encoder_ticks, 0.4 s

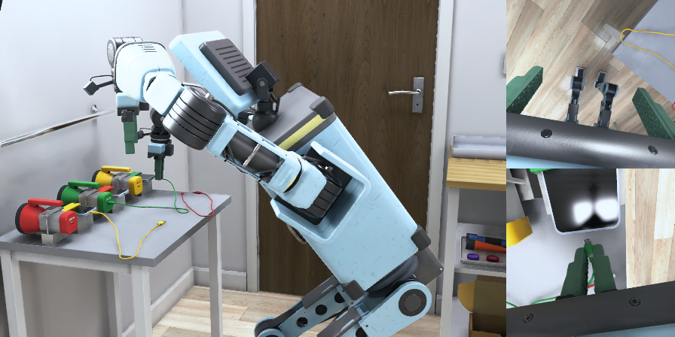R joints 139 88 -95 96 -91 92 -153, 455 -572 67, 8 -2 -100, -32 -95 0, 9. L joints 162 23 -88 83 -58 109 -114, 491 106 322, 0 0 -100, 0 -100 0, 110. Torso joints 245. Base. Camera 381 1585 621, -11 -96 -24, -99 12 -1
3625,3048,966,3144,1016,3100,310,9,3893,2313,1047,2991,1383,3285,747,110,245,0,0,2048

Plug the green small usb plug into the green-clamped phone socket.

3621,3037,966,3127,1017,3096,298,0,3893,2313,1047,2991,1383,3285,747,110,245,0,0,2048
